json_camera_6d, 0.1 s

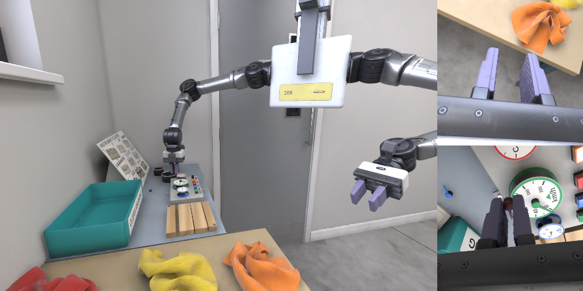R -219 124 988, 0 98 22, 100 1 -4, 11. L 352 130 478, -74 60 -31, -50 -18 85, 29. Base. Camera 1292, -1 -98 -22
{"right": {"position": [-0.219, 0.124, 0.988], "rotation": [0.040, -0.220, 0.975, 0.999, 0.008, -0.039], "gripper": 0.011}, "left": {"position": [0.352, 0.130, 0.478], "rotation": [-0.447, -0.782, -0.434, -0.501, -0.184, 0.846], "gripper": 0.029}, "base": [0.000, 0.000, 0.000]}

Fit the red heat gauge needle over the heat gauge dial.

{"right": {"position": [-0.205, 0.112, 1.029], "rotation": [0.113, -0.223, 0.968, 0.994, 0.016, -0.112], "gripper": 0.000}, "left": {"position": [0.352, 0.130, 0.478], "rotation": [-0.447, -0.782, -0.434, -0.501, -0.183, 0.846], "gripper": 0.029}, "base": [0.000, 0.000, 0.000]}
